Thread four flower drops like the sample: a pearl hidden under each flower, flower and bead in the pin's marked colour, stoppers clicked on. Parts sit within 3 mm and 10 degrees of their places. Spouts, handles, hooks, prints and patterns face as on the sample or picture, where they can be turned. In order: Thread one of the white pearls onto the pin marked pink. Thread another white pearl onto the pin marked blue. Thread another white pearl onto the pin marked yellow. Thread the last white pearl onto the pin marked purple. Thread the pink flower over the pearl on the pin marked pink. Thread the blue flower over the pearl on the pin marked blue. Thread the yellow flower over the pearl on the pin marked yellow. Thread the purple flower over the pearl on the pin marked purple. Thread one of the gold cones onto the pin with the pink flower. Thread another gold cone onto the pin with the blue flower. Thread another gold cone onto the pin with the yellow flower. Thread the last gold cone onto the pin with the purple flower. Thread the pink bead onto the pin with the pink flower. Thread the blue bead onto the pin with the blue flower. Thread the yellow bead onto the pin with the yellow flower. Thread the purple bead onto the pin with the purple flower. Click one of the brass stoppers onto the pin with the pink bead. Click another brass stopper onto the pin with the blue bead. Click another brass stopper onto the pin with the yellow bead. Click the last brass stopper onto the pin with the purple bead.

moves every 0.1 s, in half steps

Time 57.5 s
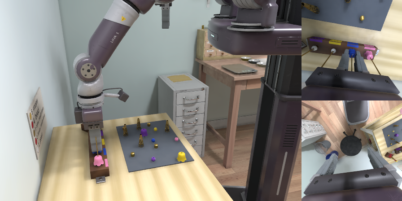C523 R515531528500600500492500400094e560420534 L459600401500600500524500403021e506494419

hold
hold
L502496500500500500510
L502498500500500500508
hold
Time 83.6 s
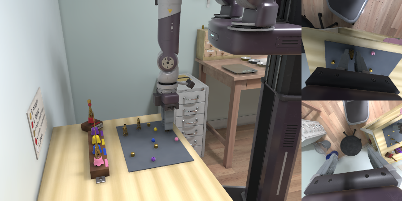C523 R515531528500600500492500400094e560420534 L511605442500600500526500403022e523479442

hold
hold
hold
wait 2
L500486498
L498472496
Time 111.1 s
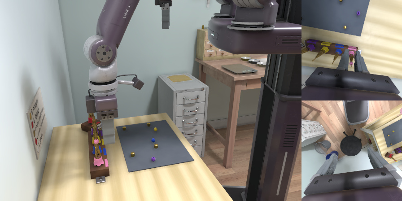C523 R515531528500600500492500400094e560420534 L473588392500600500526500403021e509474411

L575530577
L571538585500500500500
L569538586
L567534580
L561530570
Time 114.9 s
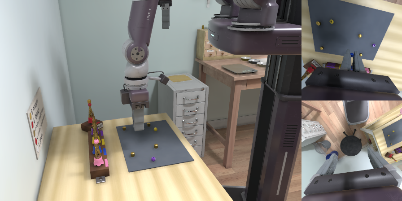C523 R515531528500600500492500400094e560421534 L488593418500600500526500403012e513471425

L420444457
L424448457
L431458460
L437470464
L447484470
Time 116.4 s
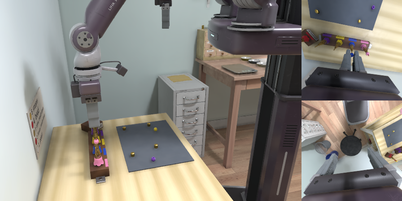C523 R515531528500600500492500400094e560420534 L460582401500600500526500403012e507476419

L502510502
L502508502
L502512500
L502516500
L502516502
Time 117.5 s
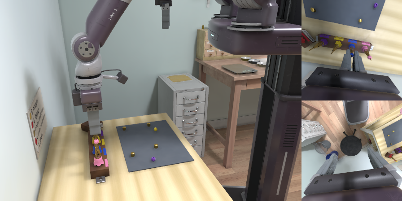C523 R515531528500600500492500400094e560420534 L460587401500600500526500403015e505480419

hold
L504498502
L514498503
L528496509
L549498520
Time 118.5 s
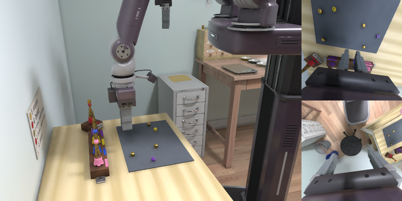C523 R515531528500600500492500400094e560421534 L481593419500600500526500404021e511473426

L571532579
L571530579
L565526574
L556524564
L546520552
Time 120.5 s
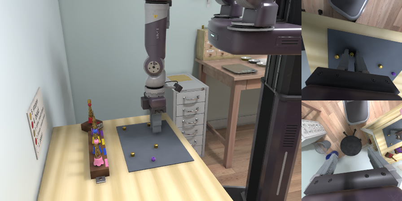C523 R515531528500600500492500400094e560420534 L501609443500600500526500403021e514483444

hold
L500498500500500500489
L500500500
hold
hold
hold
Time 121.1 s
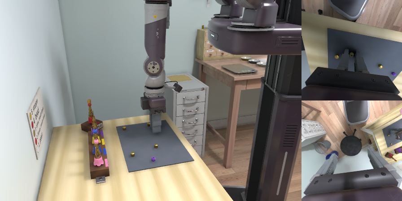C523 R515531528500600500492500400094e560420534 L501609443500600500526500403012e514483444

hold
hold
hold
L502486500
L498470498
L484452491
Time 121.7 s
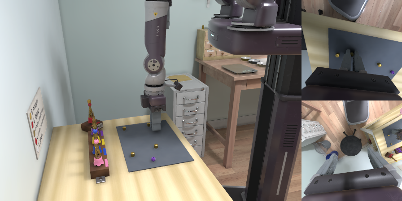C523 R515531528500600500492500400094e560420534 L501607443500600500526500403012e514481443

L467442481
L443442466
L424446455
L414448447
L414448447
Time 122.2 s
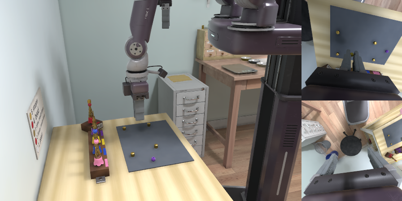C523 R515531528500600500492500400094e560420534 L485592433500600500526500403012e514471437

L414450449
L414450449
L420456451
L428466457
L439482464
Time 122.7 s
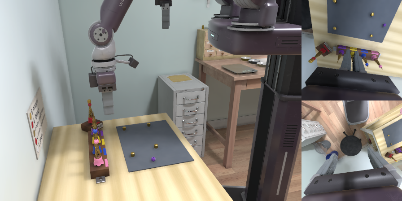C523 R515531528500600500492500400094e560420534 L464581420501600500526500403012e509471430

L451492470
L467498479
L480498489
L492500496
hold
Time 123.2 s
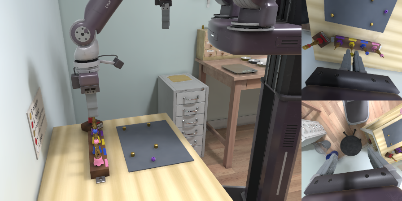C523 R515531528500600500492500400094e560420534 L456580415501600500526500403012e506476427

hold
hold
L502500500
L502504500
L502508500
L502508502
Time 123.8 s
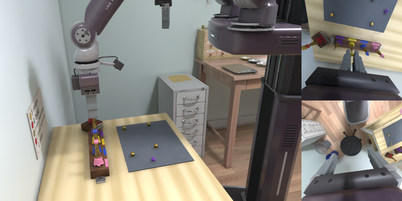C523 R515531528500600500492500400094e560420534 L456581415500600500526500403012e505477427

L502508502
L502510500
L500512500
L500516500
L502516502
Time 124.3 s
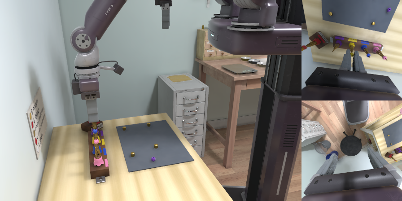C523 R515531528500600500492500400094e560420534 L456585415500600500526500403012e504480427

L504514502
hold
hold
hold
L502498500500500500508
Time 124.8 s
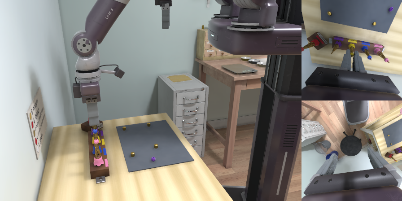C523 R515531528500600500492500400094e560420534 L456587415500600500526500403012e504481427

hold
hold
hold
L508498504
L520496505
L540496507
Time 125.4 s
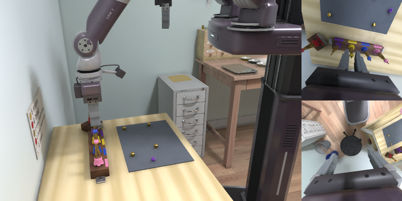C523 R515531528500600500492500400094e560420534 L457587415501600500526500403020e505480427

L562500504
L580512491
L589524471
L590534457500500500500
L592540451
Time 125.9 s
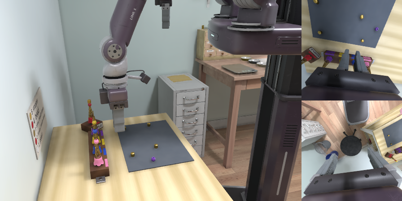C523 R515531528500600500492500400094e560420534 L477592411500600500526500403020e511475423

L588538453
L583534459
L571528465
L557522472
L539514479
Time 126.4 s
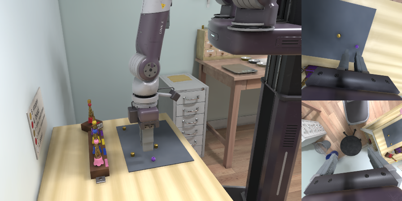C523 R515531528500600500492500400094e560420534 L496600401500600500526500403020e518478413

L528510487
L516504493
hold
L502498500
hold
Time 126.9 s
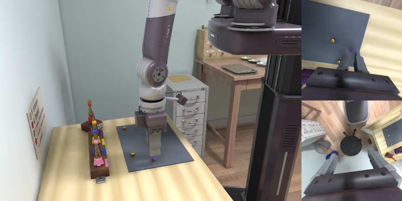C523 R515531528500600500492500400094e560420534 L500602399500600500526500403020e519479411

hold
L502506500
L502516500
Re500498500 L502524502e502526500
L500526502
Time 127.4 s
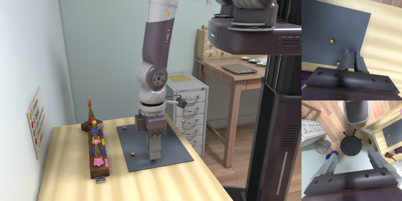C523 R515531528500600500492500400094e560420534 L500605398500600500526500403020e519482411

L502520502
L502512502
L502504500
hold
hold
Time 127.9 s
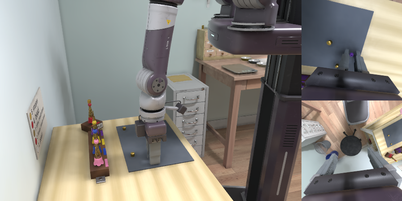C523 R515531528500600500492500400094e560420534 L500609398500600500526500403020e518485411

L502498502500500500490
hold
hold
hold
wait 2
L502486502
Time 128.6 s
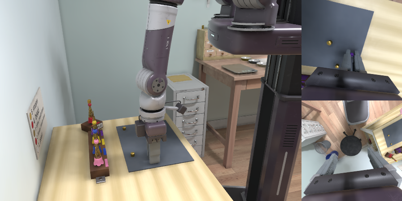C523 R515531528500600500492500400094e560420534 L500609398500600500526500403012e518485411

L500474502
L490456508
L477446519
L455444532
L435448542
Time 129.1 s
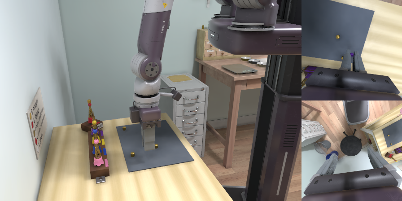C523 R515531528500600500492500400094e560420534 L494598402500600500526500403012e518477415

L426450551
L424450553
L424452551
L422452551
L422454551
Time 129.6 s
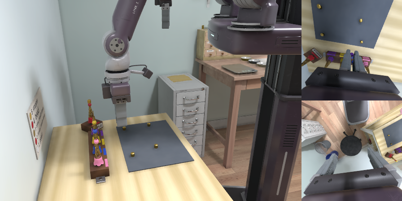C523 R515531528500600500492500400094e560420534 L476587413501600499526499403012e512471426

L426458551
L432470549
L438484544
L447496536
L459500528
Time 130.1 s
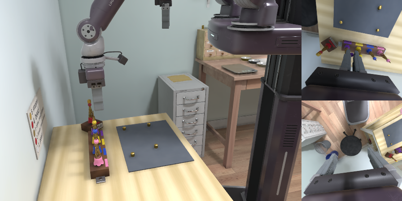C523 R515531528500600500492500400094e560420534 L456580426501600500526499403012e506474434

L475500519
L484498511
hold
L498498502
hold
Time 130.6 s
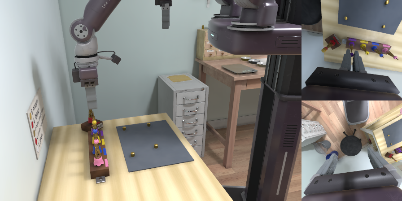C523 R515531528500600500492500400094e560420534 L452580429500600500526500403012e504477435

hold
L502502500
L504506500
L502508500
L502510500
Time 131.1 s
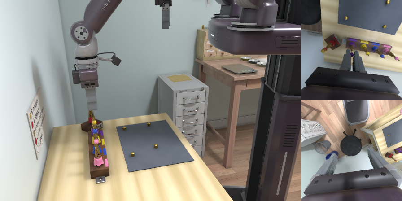C523 R515531528500600500492500400094e560420534 L452581429500600500526500403012e504478435

L502510500
L502510500
L502512502
L502516502
L502516500
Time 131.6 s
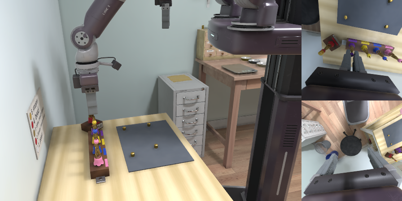C523 R515531528500600500492500400094e560420534 L452584429500600500526500403012e503481435

L502512500
L502506500
hold
hold
hold
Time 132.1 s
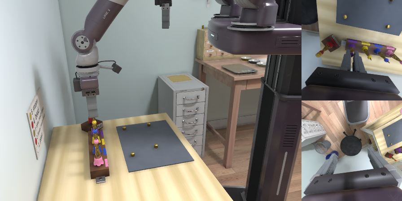C523 R515531528500600500492500400094e560420534 L452587429500600500526500403012e502482435

L502498502500500500508
hold
hold
hold
L508496502
L520496503
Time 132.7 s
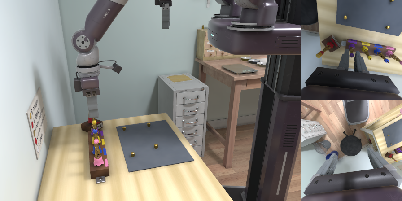C523 R515531528500600500492500400094e560420534 L452587429500600500526500403020e503482435

L536496505
L552500502
L564508486
L565522462
L562534442
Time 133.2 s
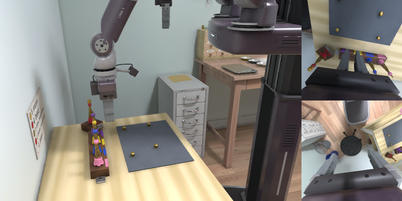C523 R515531528500600500492500400094e560420534 L465589426500600500526500403020e507477433

L565540430500500500500
L564540432
L558536438
L550530448
L539522459
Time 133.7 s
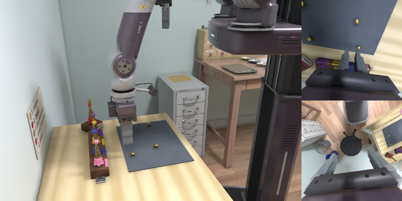C523 R515531528500600500492500400094e560420534 L480599410500600500526500403020e511481421

L529516469
L519510479
L512504490
hold
hold
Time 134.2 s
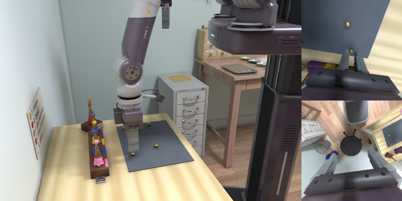C523 R515531528500600500492500400094e560420534 L484602404500600500526500403020e513482417

hold
L500506502
L500514502
L500522502
L500524502
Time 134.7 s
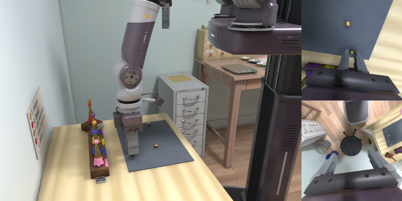C523 R515531528500600500492500400094e560420534 L484605405500600500526500403020e512485417

L502520502
L502510502
L502504502
hold
L502498500
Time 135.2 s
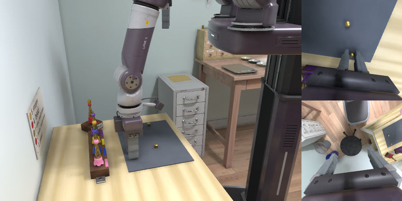C523 R515531528500600500492500400094e560420534 L484608405500600500526500403020e511488417

L502498500500500500480
hold
hold
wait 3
L502488502
L500474500
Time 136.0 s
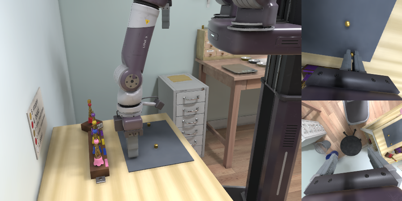C523 R515531528500600500492500400094e560420534 L484607405500600500526500403011e511487417

L494454496
L488436488
L473424479
L461420469
L455422464
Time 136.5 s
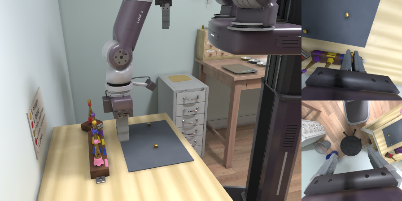C523 R515531528500600500492500400094e560420534 L477590399500600500526500403011e513476416

L455428464
L455444464
L455460464
L461482467
L465494473
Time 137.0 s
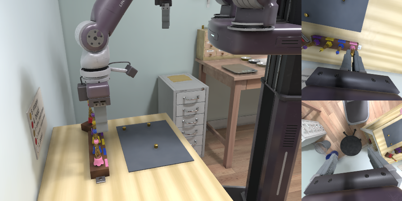C523 R515531528500600500492500400094e560420534 L467579391501600500526500403011e511474413

L475500481
L486498489
L496498496
hold
hold
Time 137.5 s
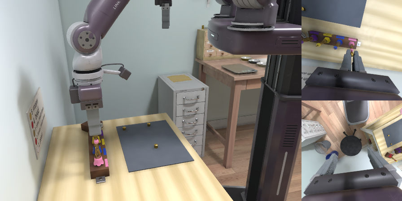C523 R515531528500600500492500400094e560420534 L463580388500600500526500403011e510477412

hold
L502502502
L502506502
L502508502
L502508502
L502508502
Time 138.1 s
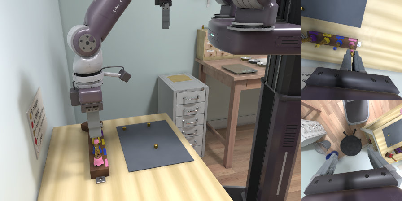C523 R515531528500600500492500400094e560420534 L463581388500600500526500403011e510478412

L502508502
hold
L502500502
hold
hold
L504504502
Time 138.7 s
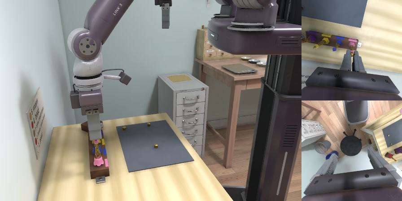C523 R515531528500600500492500400094e560420534 L463583388500600500526500403011e509479412

L504510502
L504514502
L506520502
L506522502
hold
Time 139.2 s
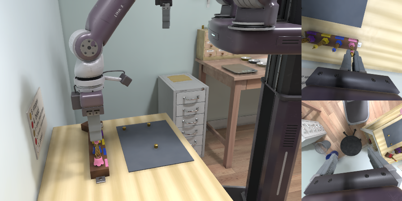C523 R515531528500600500492500400094e560420534 L463584388499600499526500403011e509480411

L504510502
L502498502
L502492500
L502486500
L502486500
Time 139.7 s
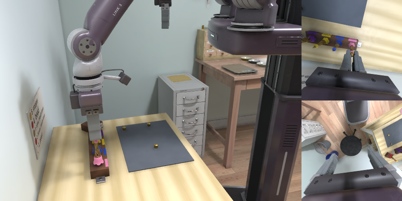C523 R515531528500600500492500400094e560420534 L463583388500600500526500403011e509479411

L502490502
hold
hold
L502502502
L502506502
